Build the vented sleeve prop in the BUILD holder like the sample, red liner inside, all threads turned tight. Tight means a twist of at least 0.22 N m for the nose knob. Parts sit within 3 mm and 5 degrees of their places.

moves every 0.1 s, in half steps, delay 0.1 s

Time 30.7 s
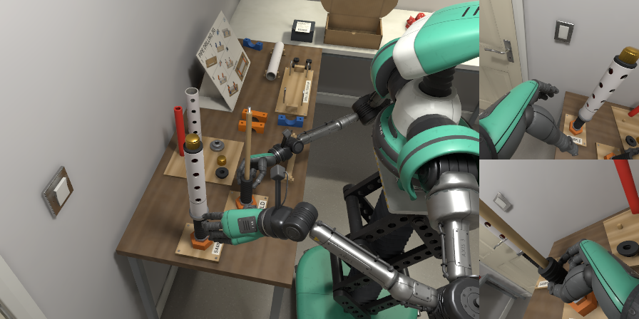C544 R511743479470525408405499531020t516522624i515570625m506545563r490543556l478542551e623725555 L498691406481571568596500527096t515512623i521394624m504394625r487393622l472396602e606675341

Rt499498500i499501500
R500500500t499498500i500502500
Rt499495500i500506500m500500502r500499501l500499501
Rt499490500i500511500m500499506r500498504
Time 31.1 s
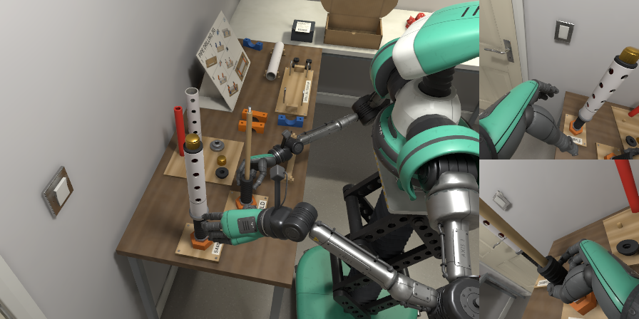C544 R511744478470526408405500531023t516520624i515572625m506545563r490543556l478542551e623725555 L498691406481571568596500527096t515512623i521394624m504394625r487393622l472396602e606675341

Rt499485500i500515500m500498507l501498505
Ri500513500m500499507r500499507l501499503
Rt500492500m500500506l501499506
Rr500500504l500499504
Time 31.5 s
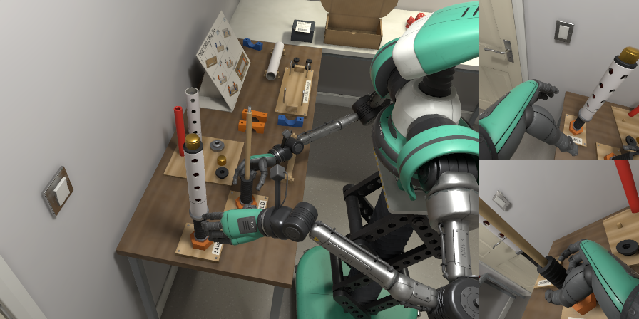C544 R511744478470526408405500531044t515506624i515588625m506543570r490541561l478540554e623725555 L498691406481571568596500527096t515512623i521394624m504394625r487393622l472396602e606675341

Rr500500502l500499504
Rr500500502
hold
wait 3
R502498506
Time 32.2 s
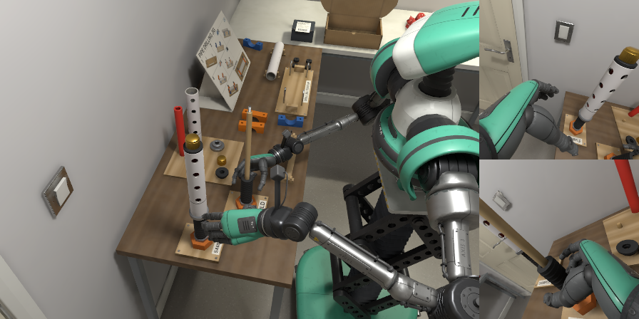C544 R511744478470526408405500531049t515503624i515590625m506543574r490541566l478539559e623725555 L498691406481571568596500527096t515512623i521394624m504394625r487393622l472396602e606675341

R507492524
R514488544
R513488557508500497500
R506494564517502493500
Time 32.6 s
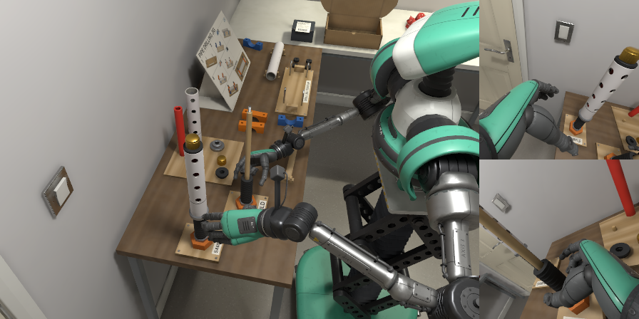C544 R513742484470526408405500531049t515503624i515590625m506543574r490541566l478539559e624723559 L498691406481571568596500527096t515512623i521394624m504394625r487393622l472396602e606675341

R484510579528508488500
R464524596536512485500
R450534610536514485500
R444534619533516484500
